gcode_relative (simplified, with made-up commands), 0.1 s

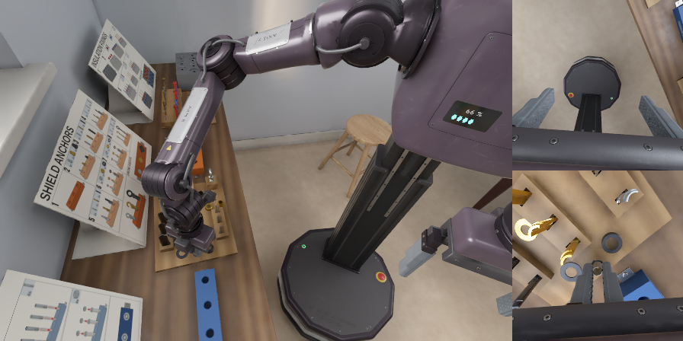R 348 -470 42, 0 0 -100, 0 100 0, 12. L 375 -19 385, 0 0 -100, 0 -100 0, 110. Base. Camera 593 -226 730, -63 -22 -75, -39 92 5

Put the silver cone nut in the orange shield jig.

T1 G91 G1 X-1.6 Y-1.4 Z14.0 A0.0 B0.0 C0.0 S0.3
